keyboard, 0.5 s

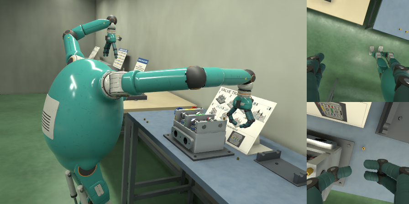R 430 378 1158, 0 100 1, 67 1 -74, 20, tips 0 -19 129, 12 18 130, -12 18 130. L -288 145 1840, 0 100 0, 61 0 -79, 126, tips 0 75 145, 12 -74 147, -12 -74 147. Base. Camera 1400, 2 24 97, 100 -7 0

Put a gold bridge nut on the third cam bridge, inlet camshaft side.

R> d11 f59 s13 q39
